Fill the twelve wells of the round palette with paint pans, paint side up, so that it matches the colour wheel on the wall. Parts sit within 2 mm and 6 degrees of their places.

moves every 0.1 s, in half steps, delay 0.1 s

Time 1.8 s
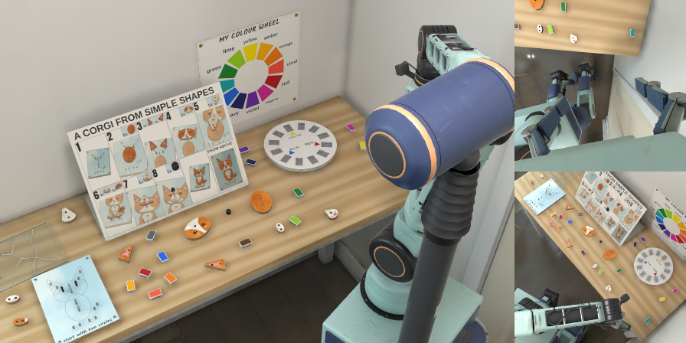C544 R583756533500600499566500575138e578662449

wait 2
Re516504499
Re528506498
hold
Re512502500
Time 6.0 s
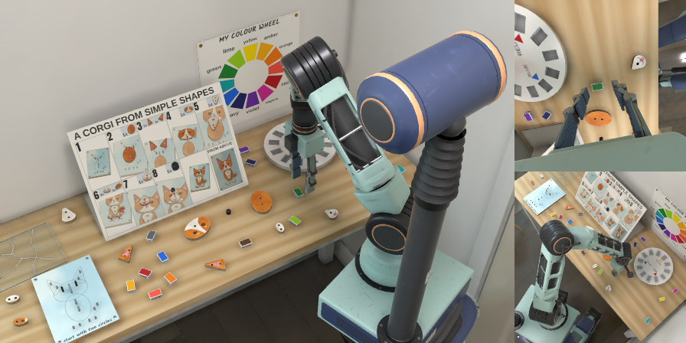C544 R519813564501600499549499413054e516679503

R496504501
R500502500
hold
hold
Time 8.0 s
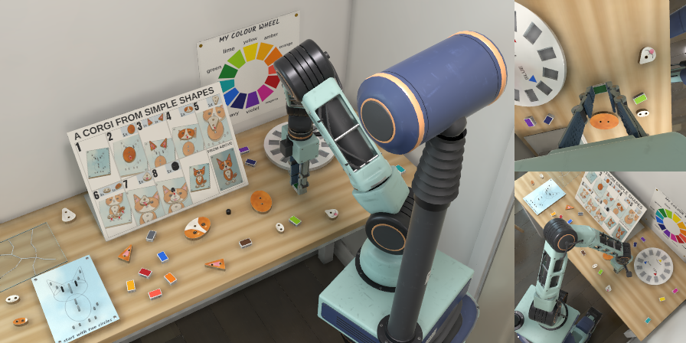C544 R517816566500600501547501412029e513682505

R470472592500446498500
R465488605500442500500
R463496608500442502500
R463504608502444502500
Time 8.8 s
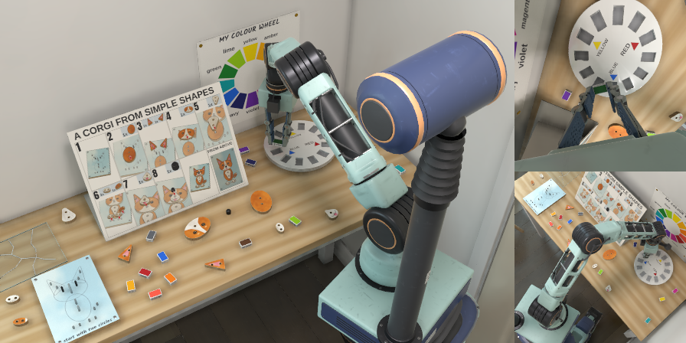C544 R504811606501600499596499472029e514700529

R488522533502480502500
R495514513502490502500
R499508504
hold
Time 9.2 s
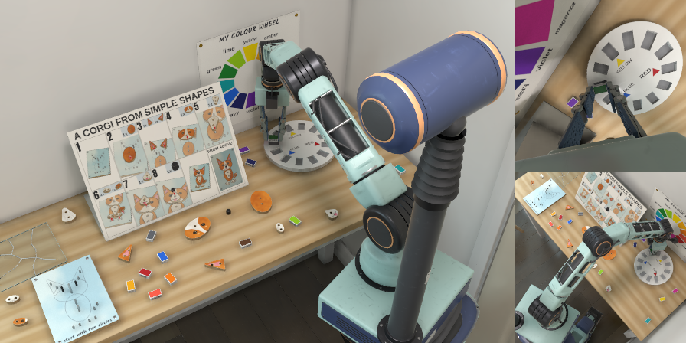C544 R501816615501600500600499491029e515707536

hold
hold
hold
R502504498
R504508497
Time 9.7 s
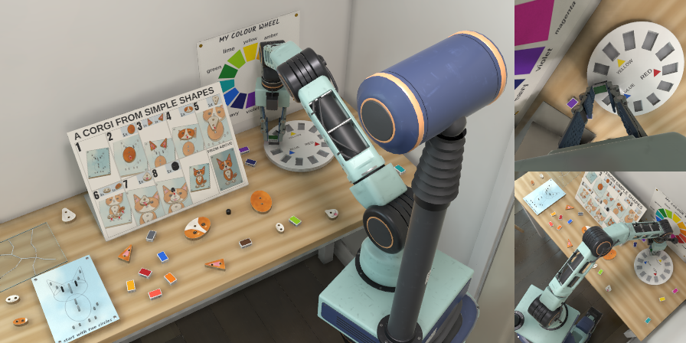C544 R501816615500600500600500491029e515707536

R504510499
R502512500
R500512500
R498512500
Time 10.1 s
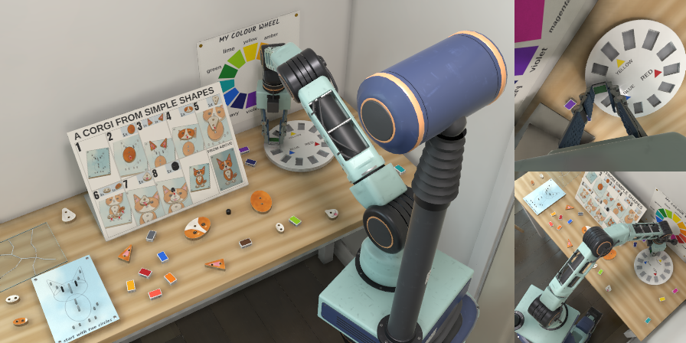C544 R502819614500600500600500491029e515708537

R498508500
R500504500
hold
hold
R500504500500500500510
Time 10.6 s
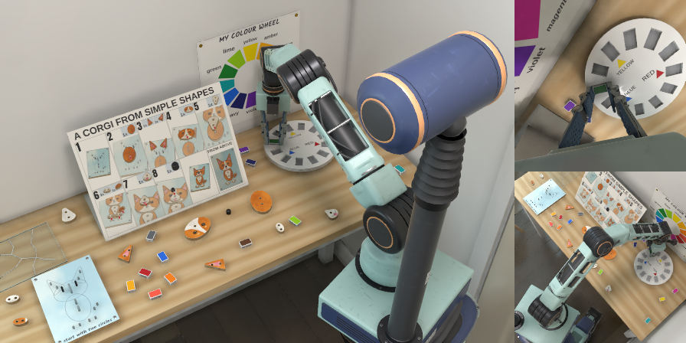C544 R502820614500600500600500491029e515709537

R500504500500500500508
hold
hold
R500498500
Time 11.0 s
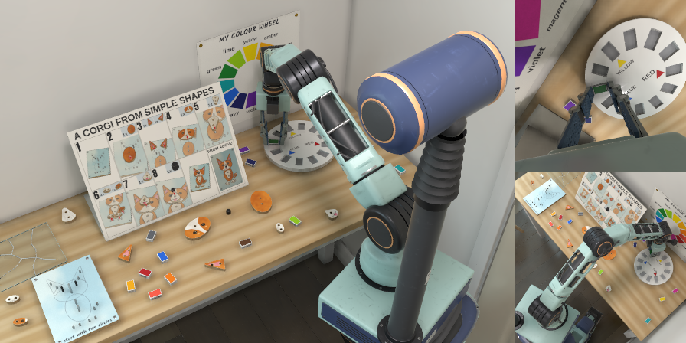C544 R502820614500600500600500491037e515709537

R500484500e496494493
R502470489e496478482
R506460470500502500500e502458471
R513460444500504500517e503440454
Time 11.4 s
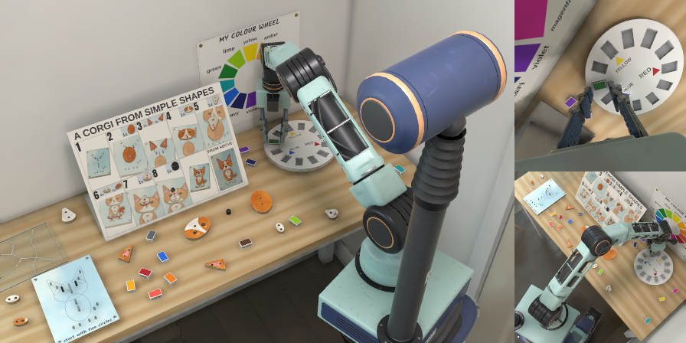C544 R502815613500600500600500491037e514707535

R516470411500506500500
R513482385500508500500
R508492372498508500500
R496498370498508500500
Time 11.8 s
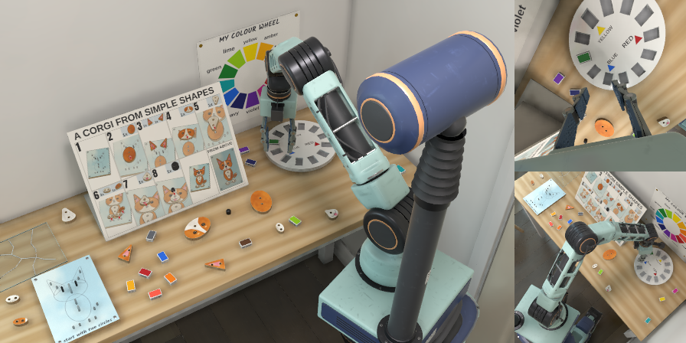C544 R504810596500600501599501487054e515691522

R482500375498508498500
R469500378498506498500
R455502381498506498500
R440502388498508498500
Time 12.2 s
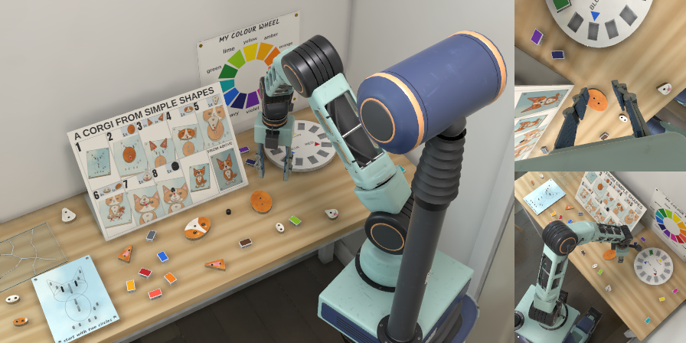C544 R499810565499600501598501481054e517680505

R427500395498508498500
R418500400498508500500
R412500408498508500500e472504443
R405500415498506500500e466512444
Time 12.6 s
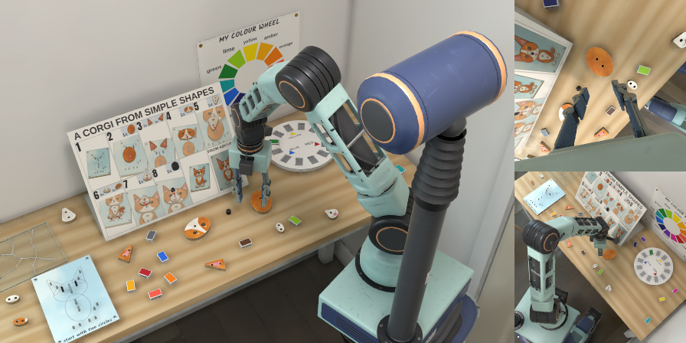C544 R483810543500600501597501475054e514676491

R398500419498506500500
R396500423498508500500
R393500426498508500500
R393500428498506500500
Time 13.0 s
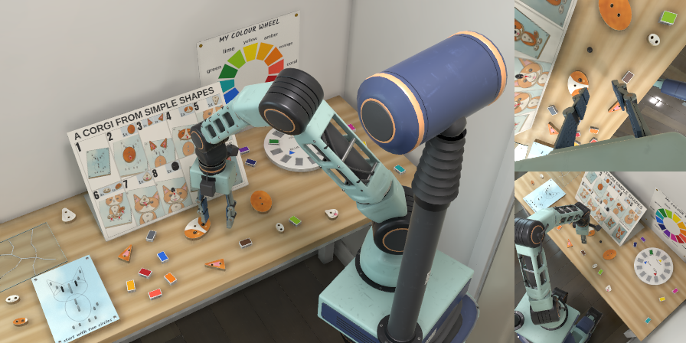C544 R461810527500600501595500469054e506680479

R394500430498506502500
R396502432500508502500
R398504429500508502500
R404510430498506502500
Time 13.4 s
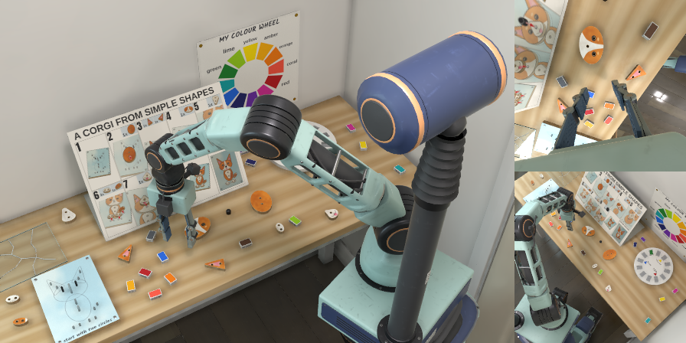C544 R438810512501600501593500464054e497687470

R418514437498506502500
R437518452498506502500
R461516469
R480514484
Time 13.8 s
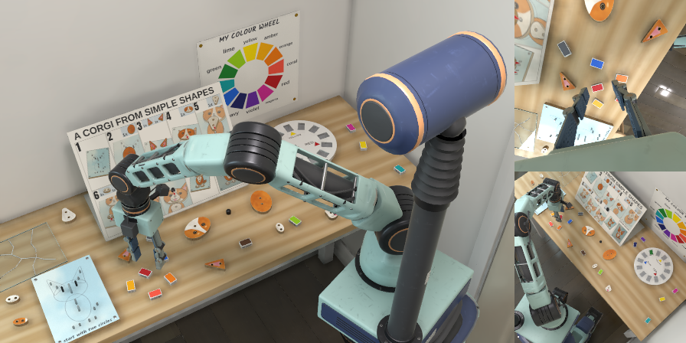C544 R421813500500600500592500460054e489697465

R493508493500500502500
R498504498
hold
hold
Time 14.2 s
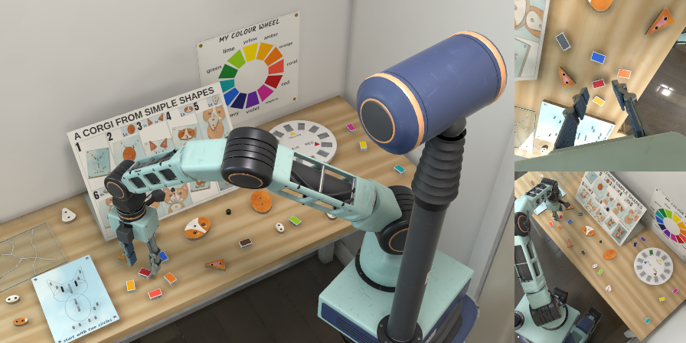C544 R420815498500600500592500460054e487699464

hold
R498514502500500500488
R496528503
R495534505500498500500
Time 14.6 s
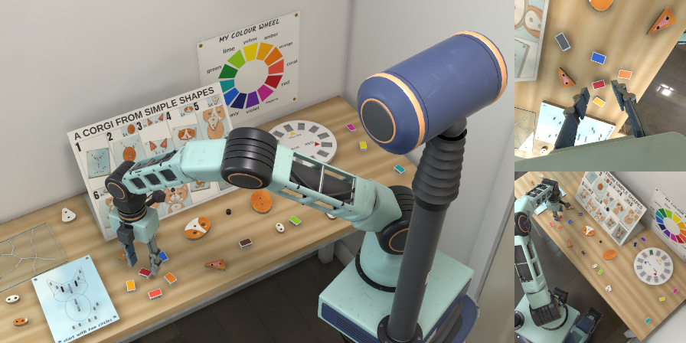C544 R420817499500600500592500460048e487700464

R497532505
R498522502
R500512500500500500482
R500504500
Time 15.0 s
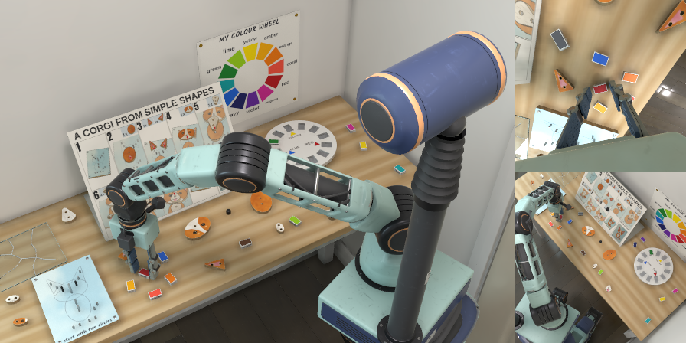C544 R419822499500600500592500461041e485703465

hold
hold
R500482502
R503464504
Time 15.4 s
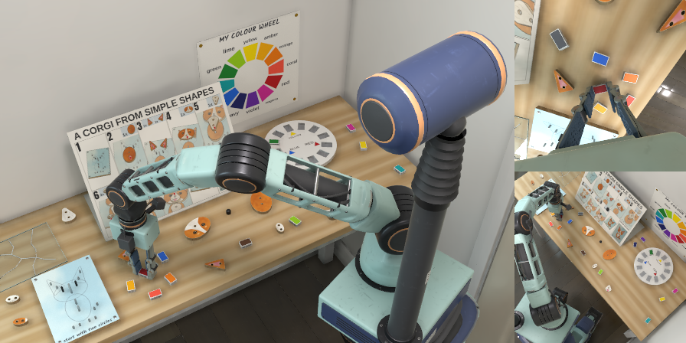C544 R419822499500600500592500461029e484704465

R515452513500498500500
R530448528500496498500e526464505
R556456554498496498500e530456518
R576472572498494498500
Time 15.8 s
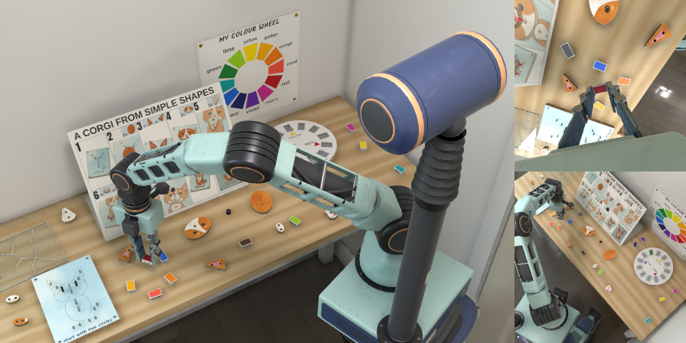C544 R423812504500600500593500463029e489697466

R587486584500494500500
R591496585502494498500
R592500587502494498500
R589500586500494498500
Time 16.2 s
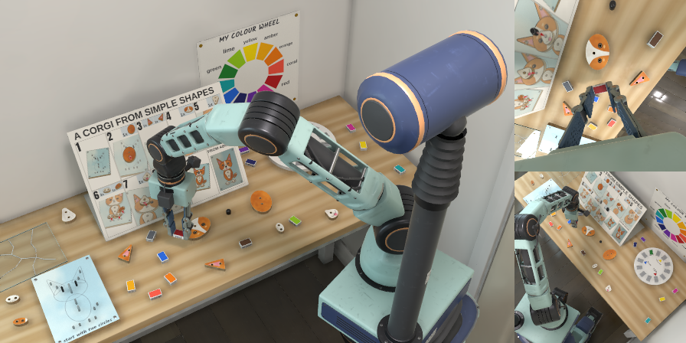C544 R443809521500600500594500467029e496688474

R591500585500494500500
R589500586502494500500
R589500586502492498500
R591502585500492498500
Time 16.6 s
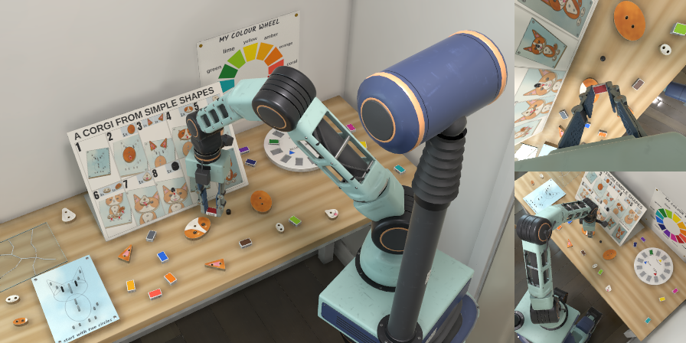C544 R460809537499600499596500471029e503683485

R592500587500494500500
R592500589502494500500
R589500586502494498500e520502547
R589500584502494498500e520506549
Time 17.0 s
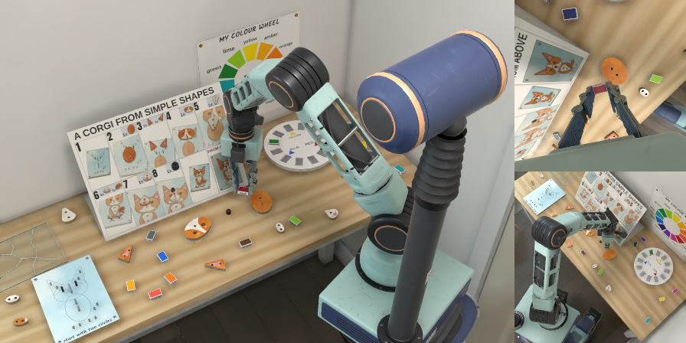C544 R483810558500600499597500477029e509681497

R589500586502494500500e525508554
R591500585500494500500e526510556
R591500585500494500500
R589500586502494500500
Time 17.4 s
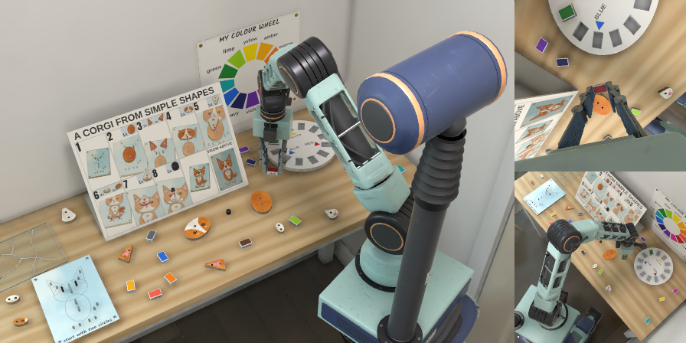C544 R500810574500600499598500481029e515683509

R590500588502494500500
R589500586502494500500
R589504586502494500500
R586510582502494500500
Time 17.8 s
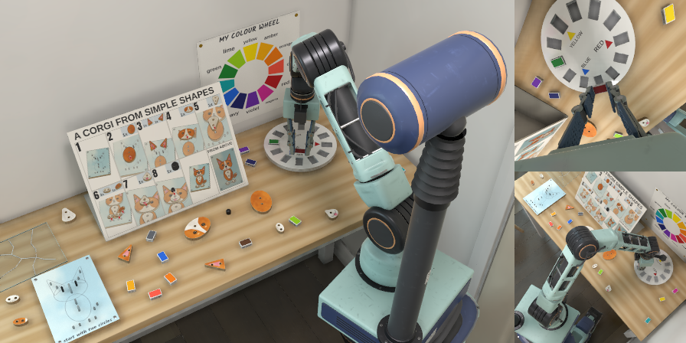C544 R522810594500600499599500486029e522687522

R578518574502494500500
R566522562502494500500
R543522542
R526520525502498500500
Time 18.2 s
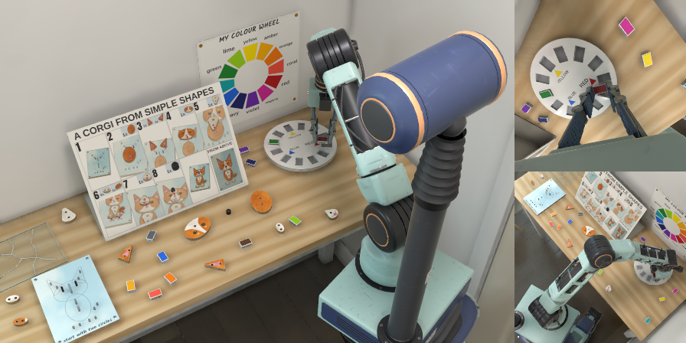C544 R538814609500600499600500490029e530695535

R510514510
R502508502
hold
hold
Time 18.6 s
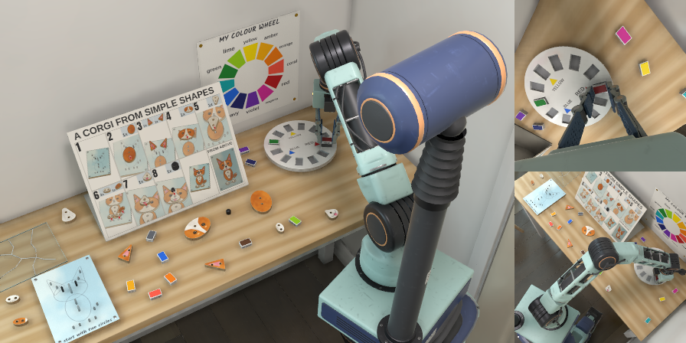C544 R540816611500600500600500491029e531697538

R500500500
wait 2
R500502500
R502506498
R501510496
R502512498
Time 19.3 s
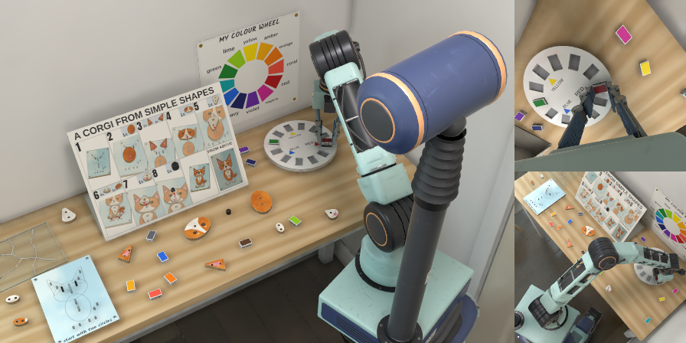C544 R541817611500600500600500491029e531698538

R500512500
R500512500
R500508500
R500504500
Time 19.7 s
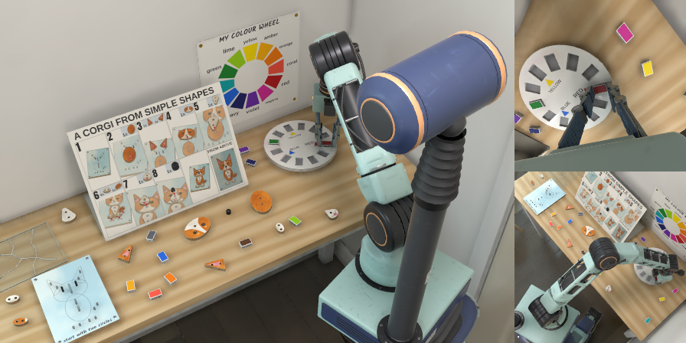C544 R541820611500600500600500491029e531699539

hold
hold
R500504500500500500510
R500504500500500500508
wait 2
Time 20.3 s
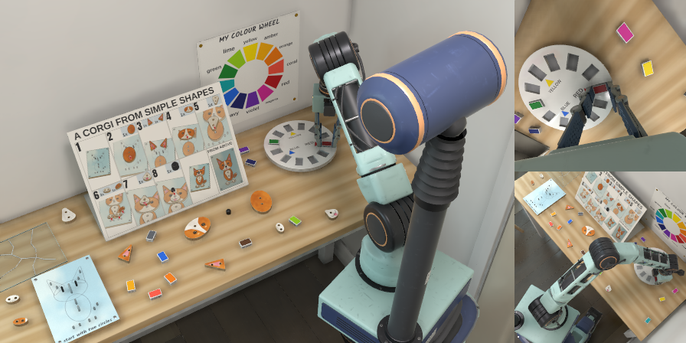C544 R540820611500600500600500491036e531699539

R500496500
R500484500
R509470496500506500500
R526460487502518500500
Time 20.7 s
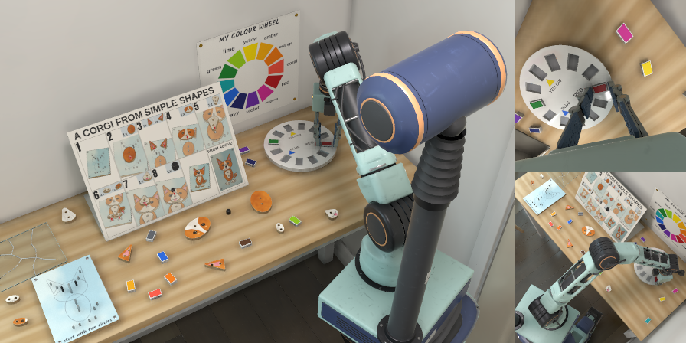C544 R541818611500600500600500491037e531698539

R554462475504530499517
R583472458504540499500
R602484450504546499500e523462473
R611492446506548499500e524468477
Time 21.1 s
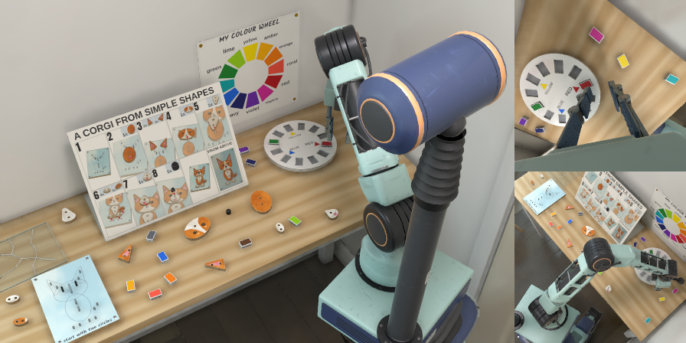C544 R551811605501600502596500471044e534690533

R608500447505548497500
R610506447503548495500
R602510452501546496500
R589516457502544498500
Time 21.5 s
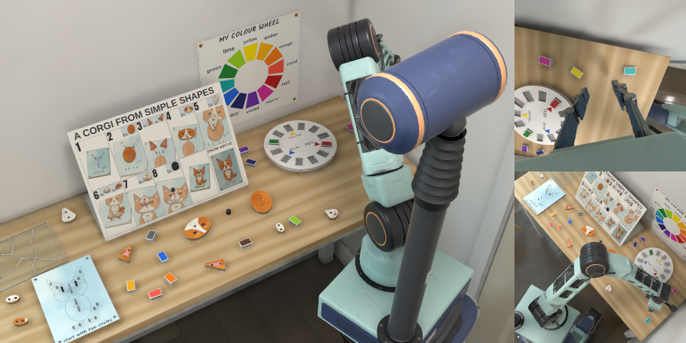C544 R575810593504600506579500438054e540684529

R567518468502536498500
R543516479500522498500
R520512490500512498500
R507508496
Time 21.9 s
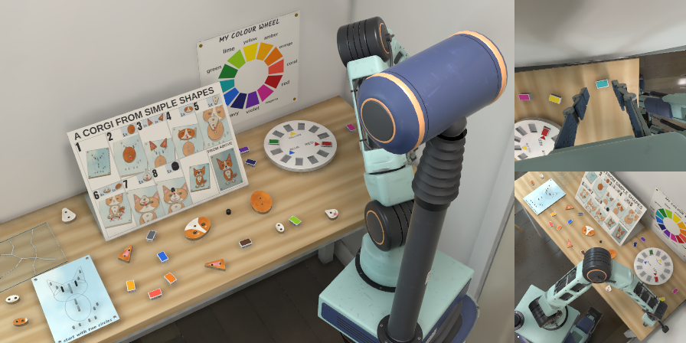C544 R589813586506600506561501421054e545685531

hold
hold
hold
hold
R498514500500500500488
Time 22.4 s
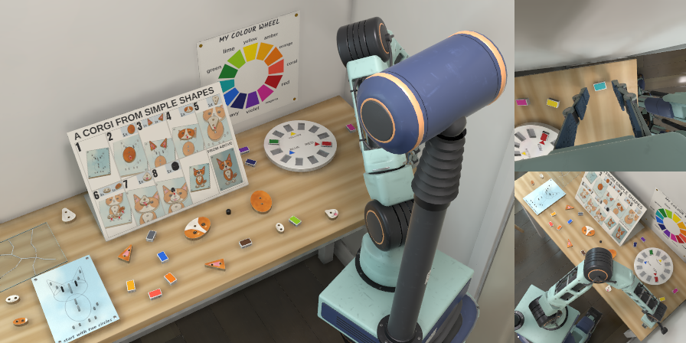C544 R591815585507600505558500419054e544685531

R496528501
R496534501
R496530501
R498522498
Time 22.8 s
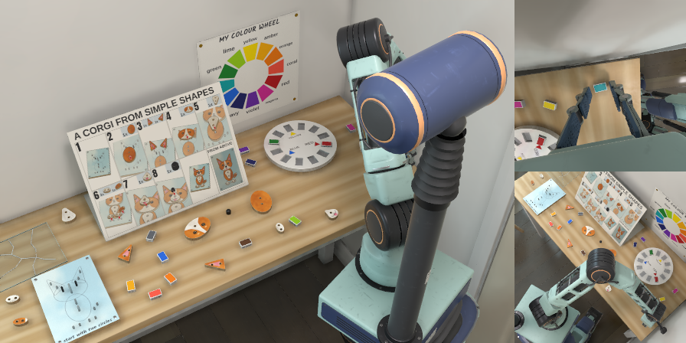C544 R590819585507600505558500419042e545687534

R498510500500500500500
hold
hold
R500500500500500500482
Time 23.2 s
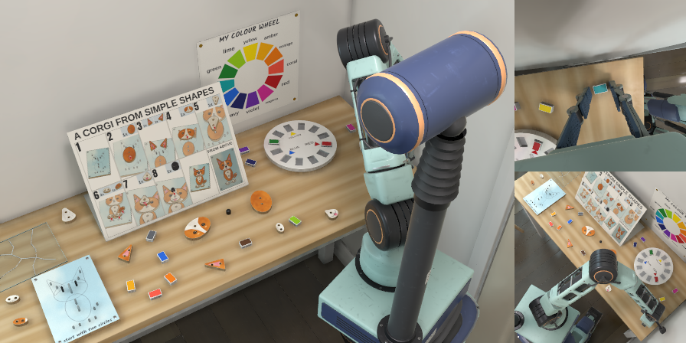C544 R590822585507600505558500419042e545689535

hold
hold
hold
hold
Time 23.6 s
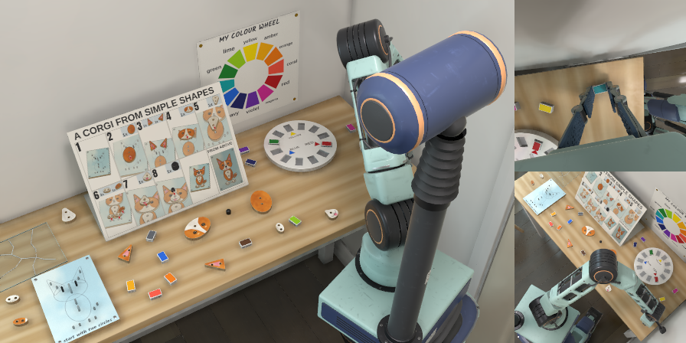C544 R590822585507600505558500419029e545689535

hold
R500484500
R498466500500498500500
R482452502500488500500
R460450506500476500500
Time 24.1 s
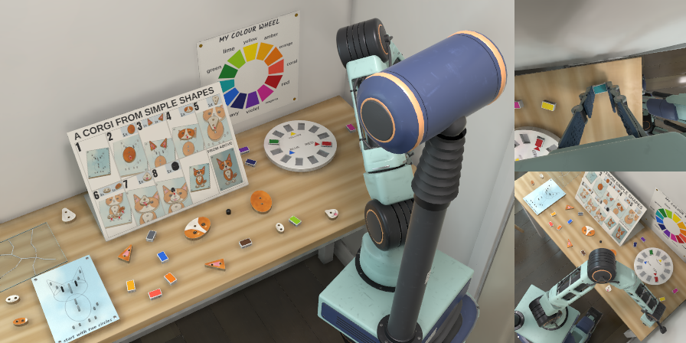C544 R590819585507600505559500419029e545687533

R431458514500466498500
R406472519498458498500
R392488522498454500500
R390496523500452500500
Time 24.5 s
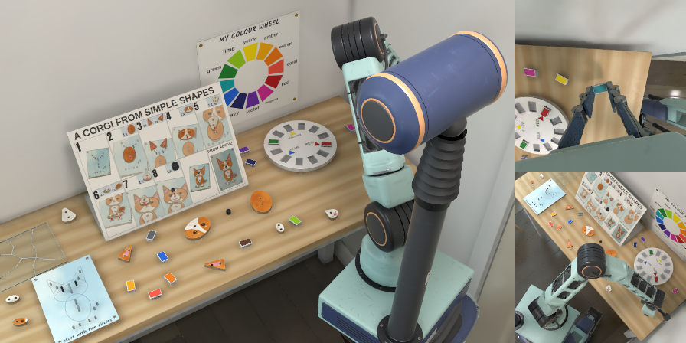C544 R579811587506600506573500432029e539682526

R388500521500452502500
R390500523500452502500e468506492
R390500523500452502500e466510495
R390502521500454500500e473512497
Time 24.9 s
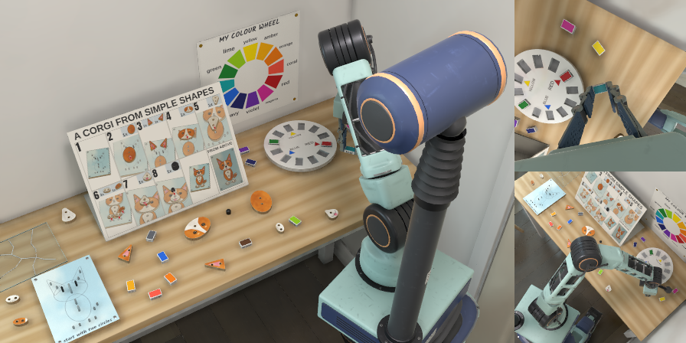C544 R552809593504600508594499467029e533682523

R390500523500454500500e476514501
R388500523500452502500e475516505
R392504522500454502500
R392510522500454502500
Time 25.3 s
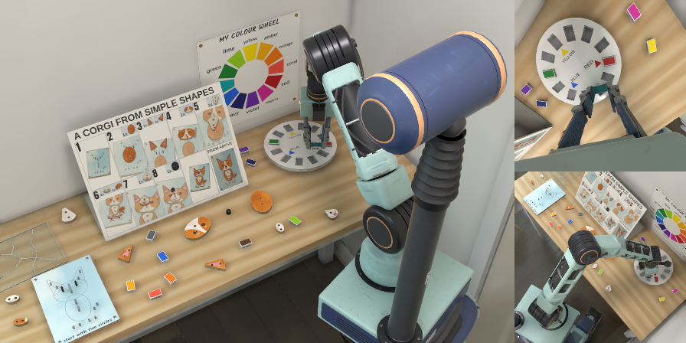C544 R528810598501600508600499502029e526685523

R404518518500456502500
R420522517502460502500
R447522511502472502500
R471518506500482502500
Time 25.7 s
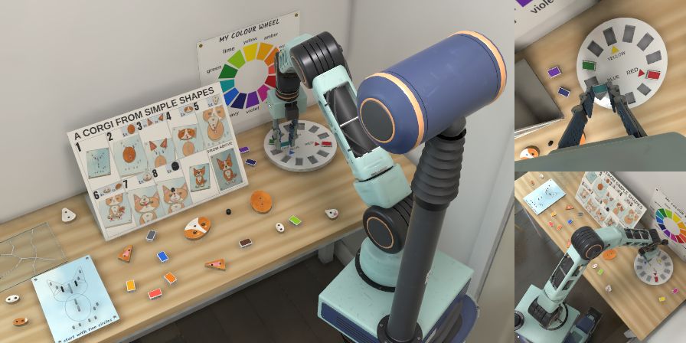C544 R509813602498600507595499531029e521692527

R488514502
R496508503
hold
R500500500
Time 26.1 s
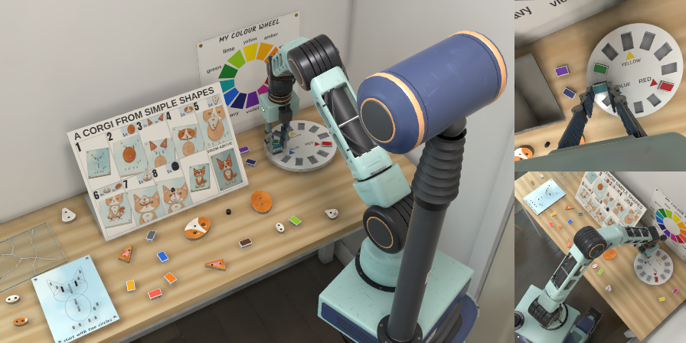C544 R504816604497600507591500542029e520694529

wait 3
R502502500
R502506500
R502510500
R502512500
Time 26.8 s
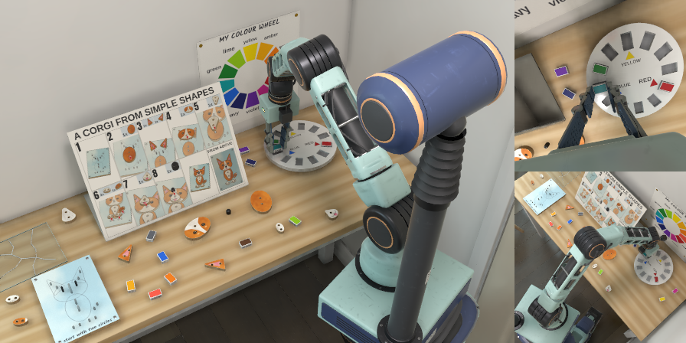C544 R504817604496600508591500541029e520694529

R502512500
R500510500
R500508500
hold
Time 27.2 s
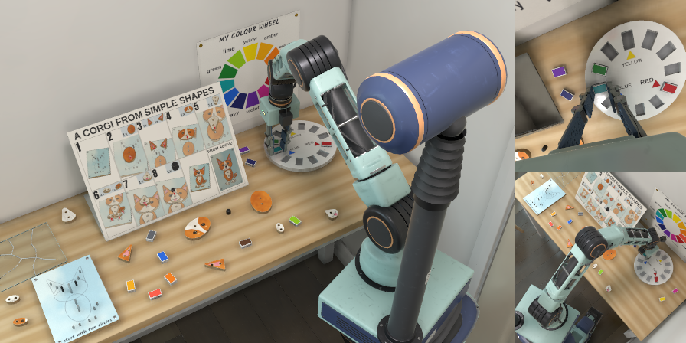C544 R504819604496600508591500541029e520695530

hold
R500500500
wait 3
R500500500500500500510
R500500500500500500508
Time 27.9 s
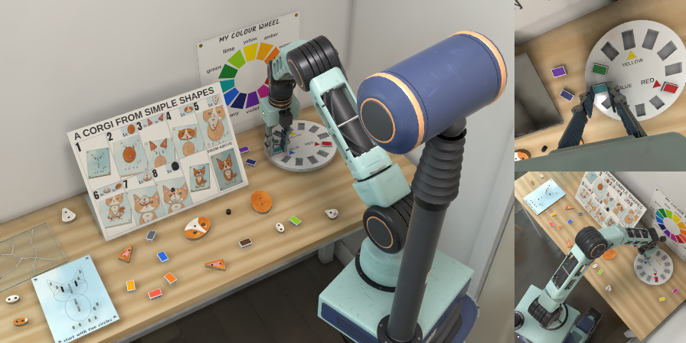C544 R504819604497600508591500541029e520696530

hold
hold
R500496500
R500486500
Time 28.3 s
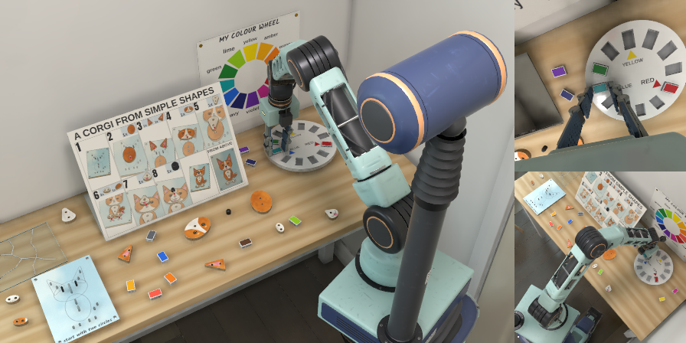C544 R504819604497600508591500541037e520696530

R500474492500494500500
R501464473500482500500
R497462445500468500517
R490468414500454500500
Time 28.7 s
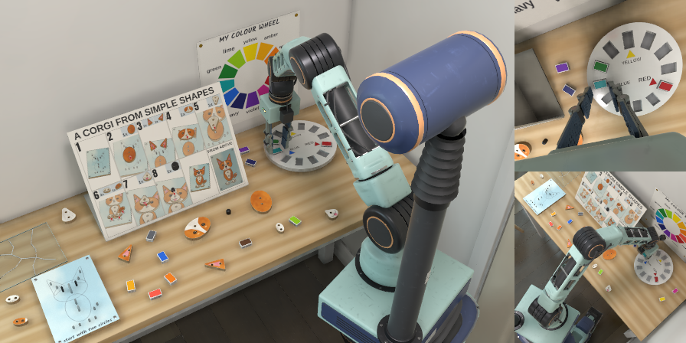C544 R504815601496600507588500547037e521691527

R483482389500444498500
R475492381500442498500
R465498379498442498500
R455500383497444496500
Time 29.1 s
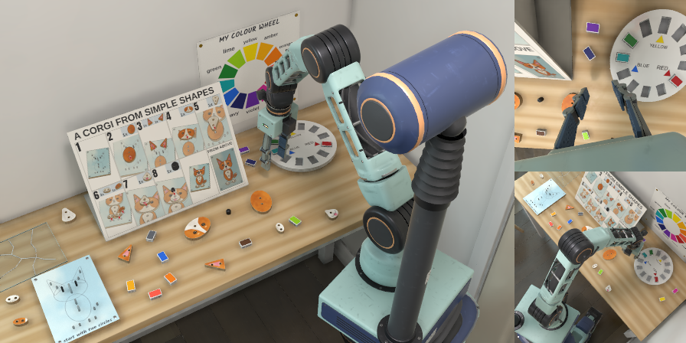C544 R500810580494600506564499577054e527679515

R446502387497442496500
R437500393497444496500
R428500396497444496500
R421500402498442498500
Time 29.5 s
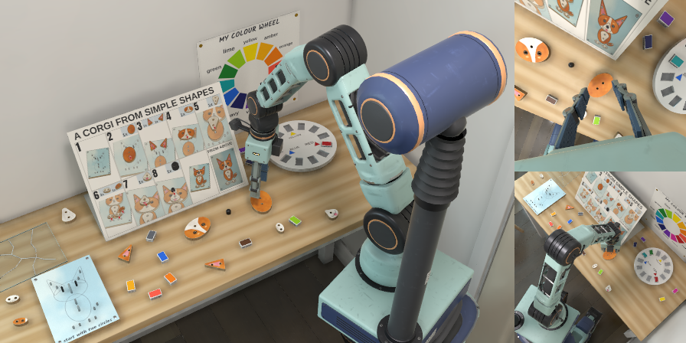C544 R489810555494600502526499596054e527674505

R415502405498444498500
R412500412500452498500
R406500411500460498500
R403500416500474498500e451518469
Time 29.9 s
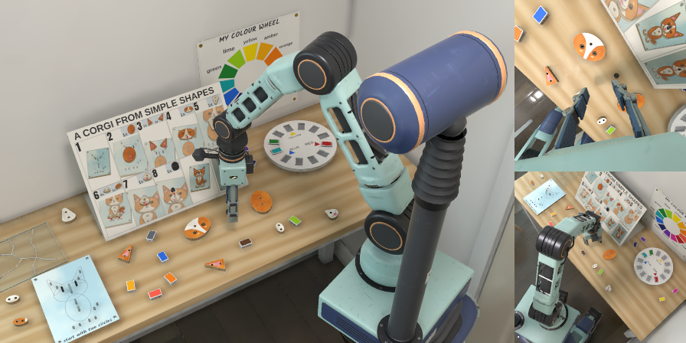C544 R470810535496600500486500599054e521675499

R404502422500488498500e446522466
R400500421e446526466
R400500421
R402500422500500500500
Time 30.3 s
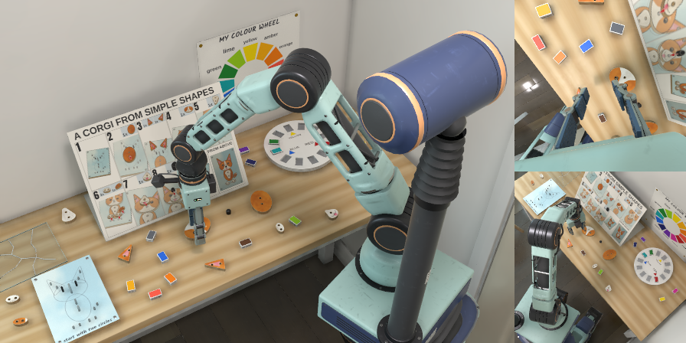C544 R451810520498600500473500596054e509680492

R400502423500500498500
R403504424
R407508425
R421514433500500500500
